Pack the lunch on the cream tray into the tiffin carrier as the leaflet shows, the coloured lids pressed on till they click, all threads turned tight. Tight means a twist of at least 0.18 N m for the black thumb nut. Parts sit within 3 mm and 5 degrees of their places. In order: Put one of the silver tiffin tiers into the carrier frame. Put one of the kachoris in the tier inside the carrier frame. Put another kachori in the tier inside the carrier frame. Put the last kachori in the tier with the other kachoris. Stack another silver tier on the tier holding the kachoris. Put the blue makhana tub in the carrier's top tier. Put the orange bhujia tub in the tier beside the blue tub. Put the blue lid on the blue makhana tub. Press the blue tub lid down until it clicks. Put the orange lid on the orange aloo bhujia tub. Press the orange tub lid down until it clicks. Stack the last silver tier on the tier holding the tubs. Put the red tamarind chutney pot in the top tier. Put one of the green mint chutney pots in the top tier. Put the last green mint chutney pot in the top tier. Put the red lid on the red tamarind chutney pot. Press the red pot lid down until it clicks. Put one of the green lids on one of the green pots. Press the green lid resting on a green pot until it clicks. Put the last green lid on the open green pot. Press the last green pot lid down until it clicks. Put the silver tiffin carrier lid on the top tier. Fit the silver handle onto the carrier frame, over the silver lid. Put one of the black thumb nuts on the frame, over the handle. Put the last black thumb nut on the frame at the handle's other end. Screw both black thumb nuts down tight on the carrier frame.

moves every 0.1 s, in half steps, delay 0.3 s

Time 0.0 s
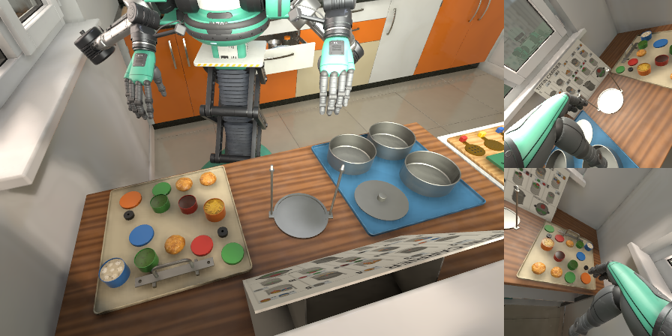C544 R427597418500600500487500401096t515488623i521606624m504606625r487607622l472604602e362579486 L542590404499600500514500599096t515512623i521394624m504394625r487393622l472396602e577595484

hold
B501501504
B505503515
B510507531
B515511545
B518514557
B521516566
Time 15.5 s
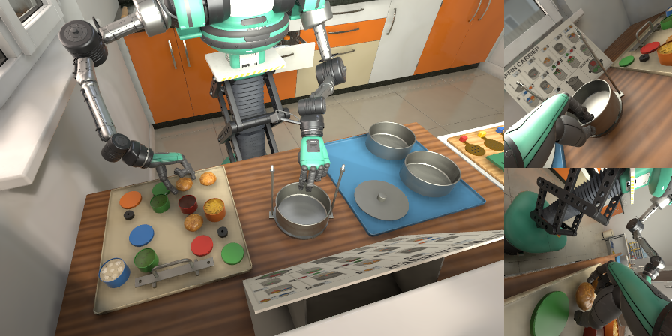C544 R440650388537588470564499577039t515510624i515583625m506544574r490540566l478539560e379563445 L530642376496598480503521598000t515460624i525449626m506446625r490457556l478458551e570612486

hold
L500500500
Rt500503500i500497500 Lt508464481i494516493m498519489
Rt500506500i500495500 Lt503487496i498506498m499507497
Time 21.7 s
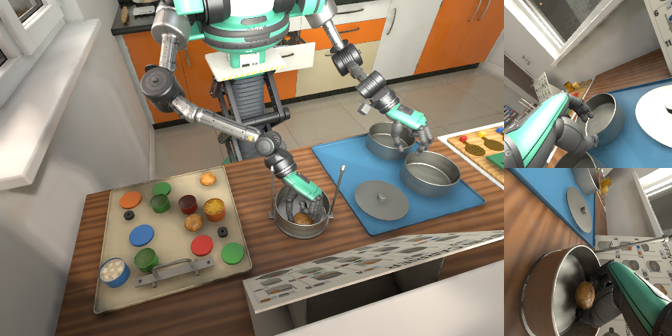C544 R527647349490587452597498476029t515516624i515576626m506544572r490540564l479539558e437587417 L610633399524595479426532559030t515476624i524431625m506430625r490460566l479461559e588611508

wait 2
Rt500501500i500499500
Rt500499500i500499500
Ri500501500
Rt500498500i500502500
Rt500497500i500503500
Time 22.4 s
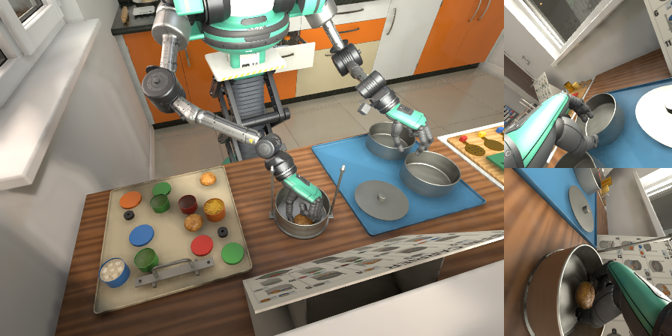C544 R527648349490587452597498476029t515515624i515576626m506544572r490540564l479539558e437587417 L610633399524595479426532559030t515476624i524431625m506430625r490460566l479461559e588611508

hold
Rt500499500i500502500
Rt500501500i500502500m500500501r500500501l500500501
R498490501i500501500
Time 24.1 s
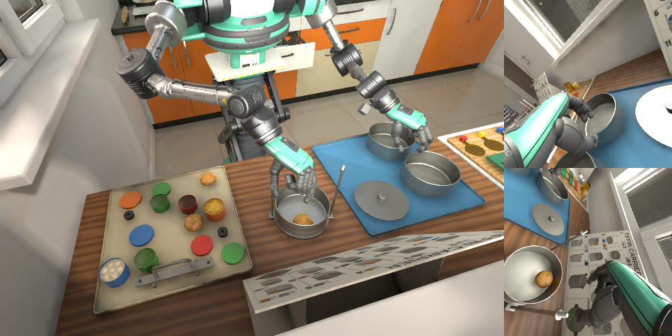C544 R512610340492595469595498470033t515514624i515580626m506544574r490540566l478539559e425571412 L610633399524595479426532559030t515476624i524431625m506430625r490460566l479461559e588611508

R401544506518506493500
R403548514518506493500e443506528
R405550523518506493500
R409552531518506493500
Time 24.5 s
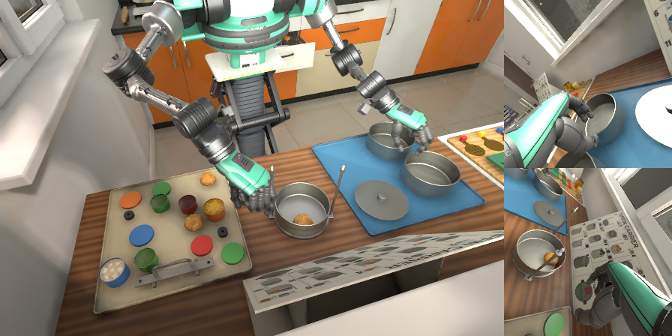C544 R490616337497599484593497465033t515514624i515580626m506544574r490540566l478539559e414573416 L610633399524595479426532559030t515476624i524431625m506430625r490460566l479461559e588611508

R414554537516504495500
R418552539513504494500
R427548537513504494500
R440542534512504496500
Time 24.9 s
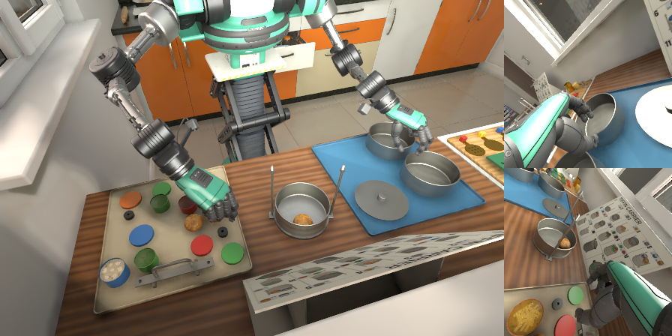C544 R470627342501600496592497461033t515514624i515580626m506544574r490540566l478539559e403575424 L610633399524595479426532559030t515476624i524431625m506430625r490460566l479461559e588611508

R456532525510502497500
R471524518506502498500
R482514512
R492506506502500499500
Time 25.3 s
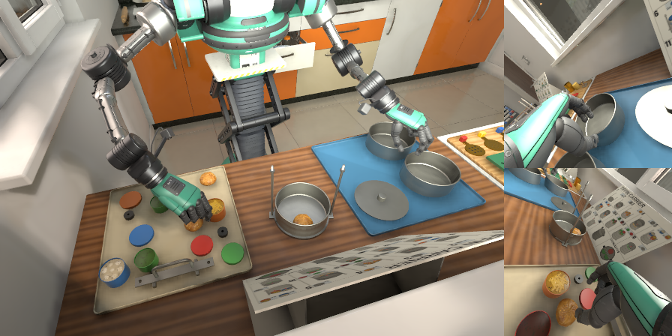C544 R456636350505600505591498458033t515514624i515580626m506544574r490540566l478539559e395575430 L610633399524595479426532559030t515476624i524431625m506430625r490460566l479461559e588611508

hold
hold
hold
R502512499501502502500t500496500i500504500
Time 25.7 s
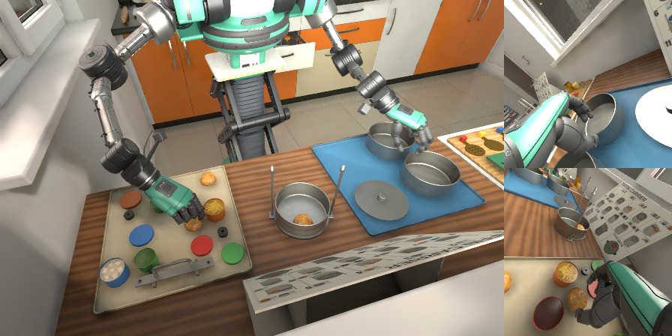C544 R452639352506600507590497457033t515514624i515580626m506544574r490540566l478539559e394575431 L610633399524595479426532559030t515476624i524431625m506430625r490460566l479461559e588611508

R502526499
R503536500
R503538500
R500532500
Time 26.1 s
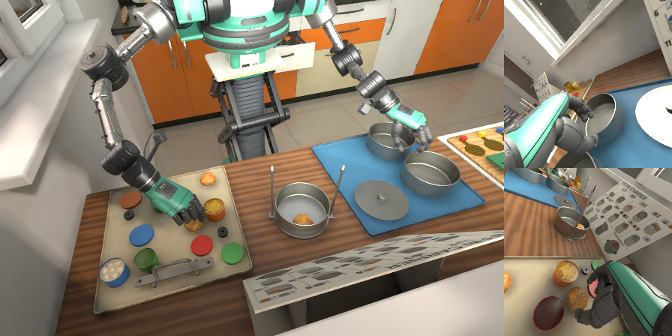C544 R453642352506600508590498457037t515511624i515583626m506544574r490540566l478539559e395577431 L610633399524595479426532559030t515476624i524431625m506430625r490460566l479461559e588611508

R500526500500500500500
R500514500
hold
hold
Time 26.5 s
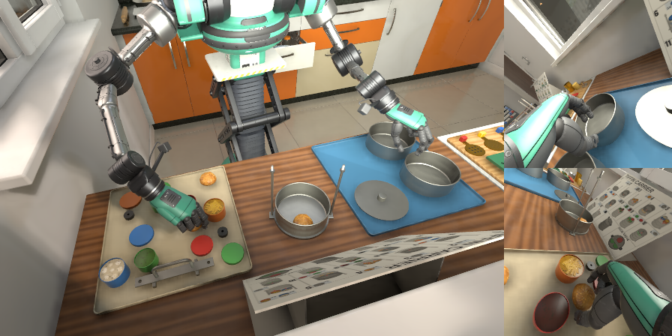C544 R453649352506600508590498457039t515510624i515584626m506544574r490540566l478539559e397580430 L610633399524595479426532559030t515476624i524431625m506430625r490460566l479461559e588611508

hold
R500500500
Rt500506500i500495500
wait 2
Rt500504500i500495500
Rt500503500i500495500
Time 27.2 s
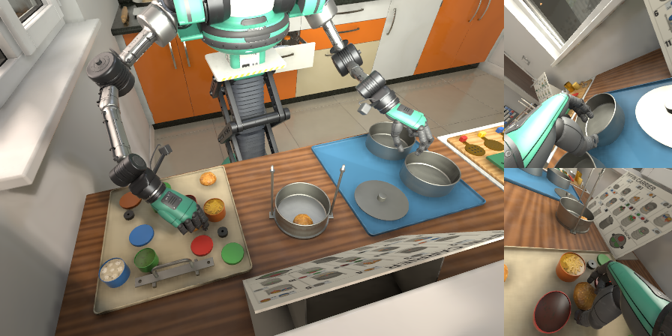C544 R453650352506600508590498457033t515514624i515580626m506544574r490540566l478539559e397580430 L610633399524595479426532559030t515476624i524431625m506430625r490460566l479461559e588611508

Rt500503500i500494500
Rt501500500i500499500
Rm500500499r500501499l501500499
hold
Rt500502500i501497500
Rm500500499r500500499
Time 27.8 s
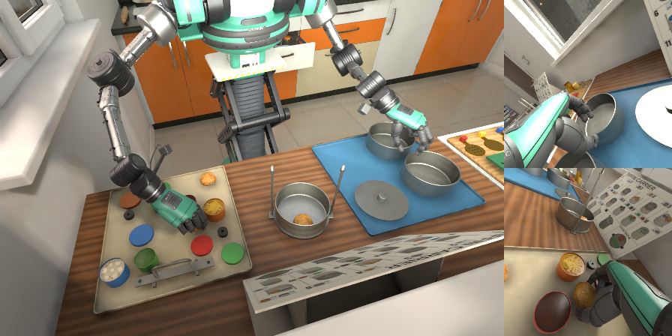C544 R453650352506600508590498457029t515516625i515577626m506544574r490540566l478539559e397580430 L610633399524595479426532559030t515476624i524431625m506430625r490460566l479461559e588611508

hold
hold
hold
R498498501
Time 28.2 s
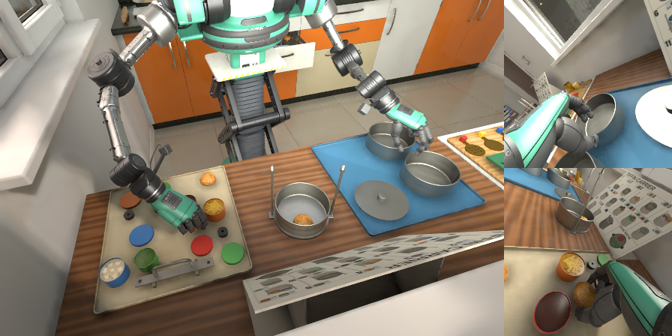C544 R453650352506600508590498457029t515516625i515576626m506544573r490540565l479539558e397580430 L610633399524595479426532559030t515476624i524431625m506430625r490460566l479461559e588611508

hold
R500488500
R500472500500502497500
R504448505499504498500
R509426511500508500500e471460508
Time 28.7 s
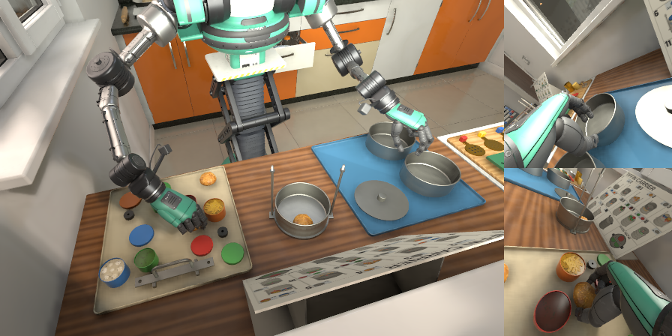C544 R453649352506600508590498457029t515516625i515576626m506544572r490540565l479539558e397580430 L610633399524595479426532559030t515476624i524431625m506430625r490460566l479461559e588611508

R519410520501510502500
R531404529502512499500
R543408537500514500500
R551412541500516500500
